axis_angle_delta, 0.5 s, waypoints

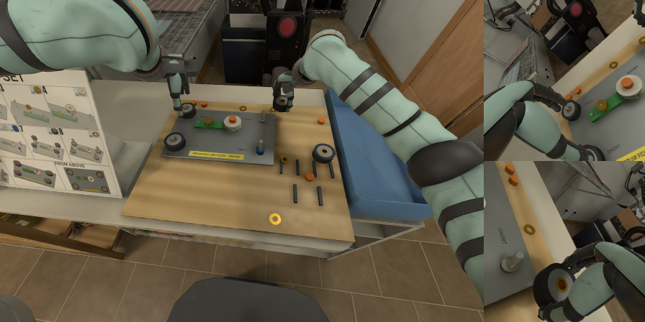R 679 -43 81, 0 0 -100, 87 50 0, 52, tips 13 6 104, 18 70 106, 3 70 105. L 529 198 183, 0 0 -100, -99 -17 0, 69, tips 13 2 105, 18 -80 106, 3 -80 106. Base. Head 7 42. Camera 195 11 445, 56 9 -82, 12 -99 -3

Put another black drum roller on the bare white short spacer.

right position: -2.8 5.6 1.3; rotation: 0.46 0.71 0.53 0.2; gripper: 3.7; thumb: 0.0 1.1 -0.1; index: 0.0 -0.7 0.0; middle: 0.0 -0.3 0.0
left position: 0.0 0.0 0.0; gripper: 6.9; thumb: 0.0 -0.1 0.0; index: 0.0 0.0 0.0; middle: 0.0 0.1 0.0
base: 0.0 0.0 0.0
